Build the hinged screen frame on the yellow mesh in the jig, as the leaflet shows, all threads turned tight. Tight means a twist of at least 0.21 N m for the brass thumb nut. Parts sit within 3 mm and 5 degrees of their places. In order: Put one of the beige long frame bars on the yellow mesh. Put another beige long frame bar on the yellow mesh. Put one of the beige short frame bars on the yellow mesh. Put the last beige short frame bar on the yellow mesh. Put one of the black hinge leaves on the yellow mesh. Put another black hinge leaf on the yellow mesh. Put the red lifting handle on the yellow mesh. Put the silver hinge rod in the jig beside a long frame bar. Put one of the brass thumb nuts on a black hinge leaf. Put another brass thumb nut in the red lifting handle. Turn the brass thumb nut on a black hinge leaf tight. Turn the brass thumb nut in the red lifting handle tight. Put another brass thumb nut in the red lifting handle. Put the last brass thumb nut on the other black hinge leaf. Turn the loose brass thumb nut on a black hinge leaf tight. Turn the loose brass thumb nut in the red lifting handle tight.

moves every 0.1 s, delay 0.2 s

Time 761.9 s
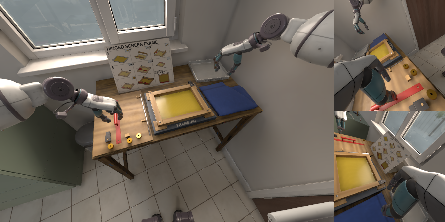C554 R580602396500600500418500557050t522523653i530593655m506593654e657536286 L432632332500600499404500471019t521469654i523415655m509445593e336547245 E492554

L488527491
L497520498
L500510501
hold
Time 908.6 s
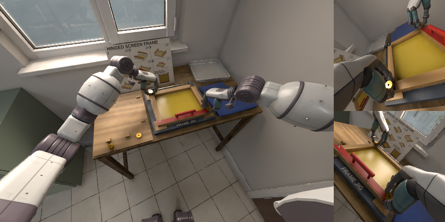C554 R561638357500600499450500587019t521538653i534578655m509578655e664565264 L476639391500600501412500453019t521461653i533422654m509422653e399614285 E492554

R500501500501546499500t500503499i500498499m500498499 L501500500500545500500t500495499i500503499m500502499
R500501500501549499500t500501500i500499500m500499500e471546523 L501500501499548500500t500499500i500501500m500501500
R500501500500541499500t500499500i500501500m500501500 L501499501499539501500t501500500i500499500m500499500
R500500500500520498500 Lt501500500
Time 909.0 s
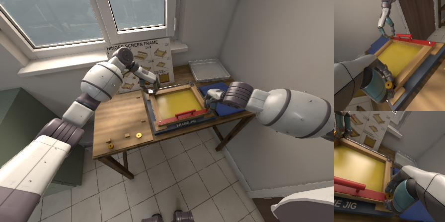C554 R561638357499600500508500600020t521538653i534578654m509579654e659577267 L476639391501600501401500512020t520462653i534423654m509421654e404605296 E492554

R500499499500494498500t500499500i500501500m500501500 L501499500500493501500i500498500m500498500
R500499499500469499500t500499500i500502500m500501500 L500499499500468501500t499500500
R501499499500455500500t500495500i500505500m500505500 L499500498500455500500t499504500i500495500m500496500
R502499499500453501500t500494500i500506500m500506500e526454480 L499500498500454499500t500506499i500495500m500495500
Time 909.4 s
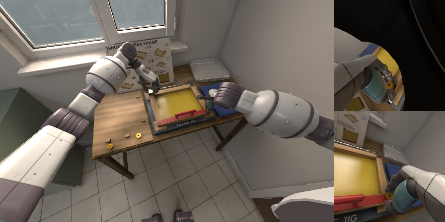C554 R561638357500600499516501599023t521536653i534580655m509580655e656582269 L476639391499600500402499518024t521464653i534420654m509420654e407601300 E492554

R502499500500456501500 L500500499501457499500t501505500m500496501
R502499502500460502500m500502500 L500500500501460499500t501503500i500498500
R501501501500464502500 L500502500501464499500
R502500501500467502500e504483502 L499500501501466499500i500499500
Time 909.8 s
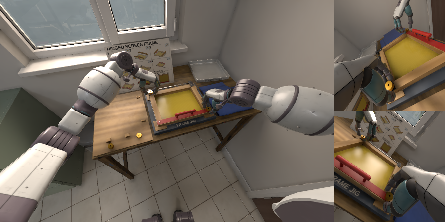C554 R561639357501600500454501589035t521531653i534586655m509586655e663568265 L476639391500600499410499457034t521469653i534415654m509415654e398611288 E492554

R501500501500468501500 L500499500501467500500
R501499502499468501500 L500500500501467500500
R500499502499467501500 L501500500501467500500
R500500502499467501500 L500500500501467500500
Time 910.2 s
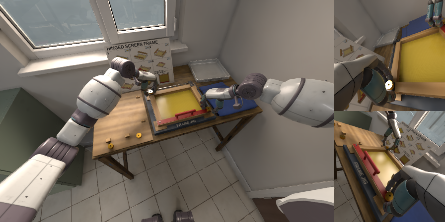C554 R562638357501600501422500563035t521531653i534586655m509586655e664564265 L476639391500600499435500424036t521470653i534415654m509413655e398616282 E492554

R500500501499465501500 L500500500500465501500
R500500501499460501500 L499500500500460501500m499505498
R499499502499455500500t500502500i500498500m500498500e478519532 L500500500500455501500t500498500i500501500m500503499
R499500502499450500500t500505500i500495500m500495500 L501500500500449501500t500495500i500505500m500505500
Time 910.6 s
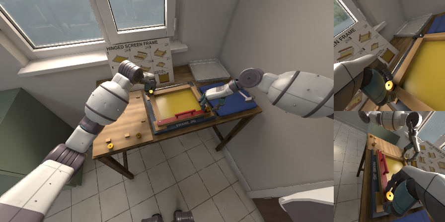C554 R562638358500600501401500510035t521531653i534586655m509586655e659569273 L476639391501600499486499401035t521470653i534414654m509415654e407624278 E492554

R499500502499445500500m500495500 L502500501500445501500
R499501501499443499500t500504500i500495500m500494500e461517546 L502499501500443502500t500496500i500505500m500504500
R498499501499446499500t500503500i500495500 L502499501500446502500t500496500i500504500m500504500
R498498502499465499500t500503500m500497500 L501499500500465502500i500503500
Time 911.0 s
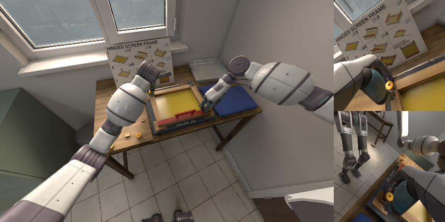C554 R562638358499600501415500447026t521535653i534581655m509581655e650575285 L476639391502600499550498413026t521465653i534419654m509419654e423629280 E492554

R499500500t501500500i499499500m500499499 Lt500499500i500501500m500501500
Rt501505499i499498499m500497499 Lt501493498i499503499m500504498
Rt501506498i499497498m500496498 Lt501488496i499505498m499506497
R500500500500500499500i500497499 Lt500492498i499504499m500504499
